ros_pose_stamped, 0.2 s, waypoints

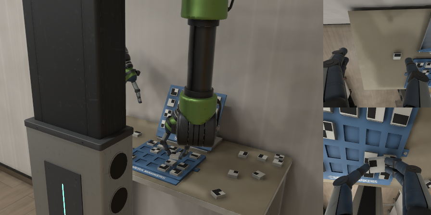R 371 -9 62, 0 -1 -100, 23 -97 1, 31, tips 0 -25 145, 12 24 147, -12 24 147. L 614 400 158, -1 0 -100, -13 -99 0, 126, tips 0 75 145, 12 -74 147, -12 -74 147. Base. Camera -629 -540 632, 81 49 -32, 52 -85 3
right_pose: {position: {x: 0.3710, y: -0.0092, z: 0.0623}, orientation: {x: 0.993, y: 0.118, z: -0.003, w: 0.007}}
right_gripper: {position: 0.0315}
right_thumb: {thumb_x: 0.0000, thumb_y: -0.0246, thumb_z: 0.1452}
right_index: {index_x: 0.0115, index_y: 0.0240, index_z: 0.1466}
right_middle: {middle_x: -0.0115, middle_y: 0.0240, middle_z: 0.1468}
left_pose: {position: {x: 0.6136, y: 0.4001, z: 0.1580}, orientation: {x: 0.998, y: -0.064, z: -0.004, w: 0.001}}
left_gripper: {position: 0.1261}
left_thumb: {thumb_x: 0.0000, thumb_y: 0.0752, thumb_z: 0.1454}
left_index: {index_x: 0.0115, index_y: -0.0741, index_z: 0.1465}
left_middle: {middle_x: -0.0115, middle_y: -0.0741, middle_z: 0.1465}
base: {forward: 0.0000, left: 0.0000, turn_left: 0.000}

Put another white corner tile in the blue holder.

right_pose: {position: {x: 0.3722, y: 0.0644, z: 0.0613}, orientation: {x: 0.999, y: 0.050, z: 0.000, w: -0.002}}
right_gripper: {position: 0.0168}
right_thumb: {thumb_x: 0.0000, thumb_y: -0.0163, thumb_z: 0.1430}
right_index: {index_x: 0.0115, index_y: 0.0171, index_z: 0.1447}
right_middle: {middle_x: -0.0115, middle_y: 0.0163, middle_z: 0.1448}
left_pose: {position: {x: 0.6132, y: 0.4001, z: 0.1580}, orientation: {x: 0.998, y: -0.064, z: -0.004, w: 0.002}}
base: {forward: -0.0002, left: 0.0000, turn_left: 0.000}
